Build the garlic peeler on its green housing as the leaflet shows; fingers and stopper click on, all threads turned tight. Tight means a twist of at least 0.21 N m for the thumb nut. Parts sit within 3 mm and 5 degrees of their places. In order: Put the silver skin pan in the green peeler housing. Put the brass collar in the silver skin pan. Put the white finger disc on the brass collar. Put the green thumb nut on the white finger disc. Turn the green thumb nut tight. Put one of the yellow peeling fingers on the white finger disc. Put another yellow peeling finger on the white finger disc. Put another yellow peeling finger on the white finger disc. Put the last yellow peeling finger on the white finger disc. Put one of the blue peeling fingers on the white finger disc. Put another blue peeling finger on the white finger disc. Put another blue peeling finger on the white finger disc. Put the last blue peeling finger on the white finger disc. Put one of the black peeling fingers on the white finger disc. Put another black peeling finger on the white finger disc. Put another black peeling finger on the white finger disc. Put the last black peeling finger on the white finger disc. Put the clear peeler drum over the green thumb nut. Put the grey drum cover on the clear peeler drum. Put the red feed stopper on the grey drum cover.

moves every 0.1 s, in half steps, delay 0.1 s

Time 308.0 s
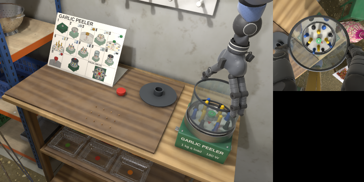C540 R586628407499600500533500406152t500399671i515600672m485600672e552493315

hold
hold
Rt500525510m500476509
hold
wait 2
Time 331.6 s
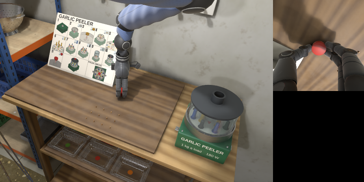C540 R494680469500600500508500400040t500468677i515531678m485531678e535534388

Rt500530488i500478492m500477492
Rt500528489i500478493
Rt500528489i500477493m500476492
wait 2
R498480499
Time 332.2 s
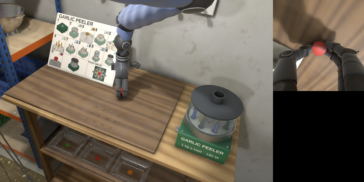C540 R494680469500600500508500400036t500470676i515529678m485529678e535534388

R502462496
R518444487
R536436474
R555434464
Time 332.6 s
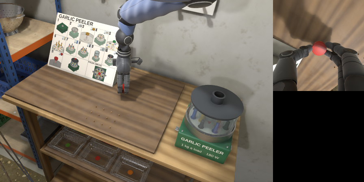C540 R497671467500600501508501400036t500470676i515529678m485529678e537530385

R566440453
R572442450
R572444450
R572446450
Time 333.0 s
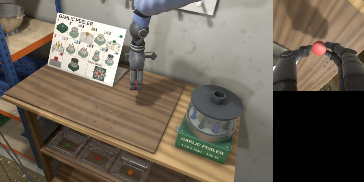C540 R511659457500600501508501400036t500470676i515529678m485529678e544519371

R574446451498502499500
R572446450
R572446450
R572448450
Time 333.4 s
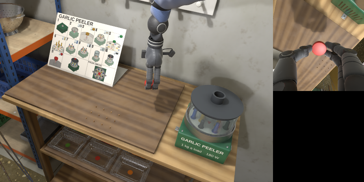C540 R528648446500600501507501400036t500470676i515529678m485529678e550511355

R574446451e510460439
R574446451e507460440
R572444450e505468439
R572444450e503470443
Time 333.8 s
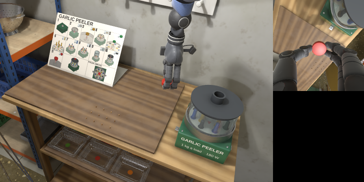C540 R544637434500600501507501400036t500470676i515529678m485529678e552503340

R574446451
R572446450
R572446450
R574446451
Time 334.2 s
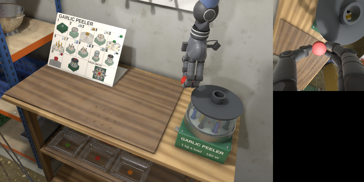C540 R561625424500600501507501400036t500470676i515529678m485529678e553496326

R573448448
R573452448e496480464
R572464450e496484469
R559488461
